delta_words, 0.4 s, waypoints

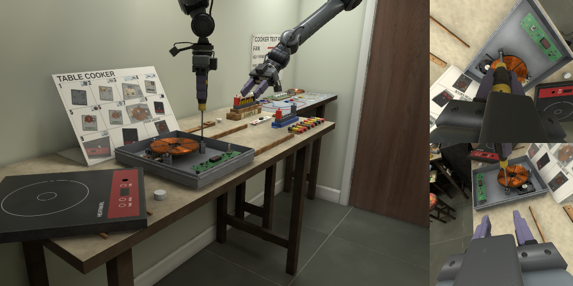R 131 205 1242, -56 55 -62, -74 0 67, 46. L -38 188 1099, 0 100 -1, -10 -1 -99, 31. Base. Camera 1195, 0 30 95, 100 -2 0

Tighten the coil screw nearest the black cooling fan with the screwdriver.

R down 1 away 1 tipaway 1 tipright 1 L right 1 down 1 away 1 ccw 54 close 31 B500500500
